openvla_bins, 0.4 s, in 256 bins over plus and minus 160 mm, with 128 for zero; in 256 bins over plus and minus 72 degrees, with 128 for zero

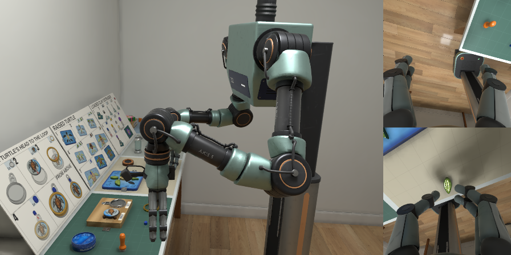R -96 179 1500, -3 96 26, 42 -22 88, 28, tips 0 -23 145, 12 22 146, -12 22 146. L -86 221 824, -3 97 26, -14 -26 95, 126, tips 0 75 145, 12 -74 147, -12 -74 147. Base. Camera 615, 4 -97 -26

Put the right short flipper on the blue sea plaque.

128 151 135 128 128 129 56 128 128 128 128 128 128 128 128 128 128 128 128 128 128 128 255 128 128 128 128 128 128 128 128 128 128 128 128
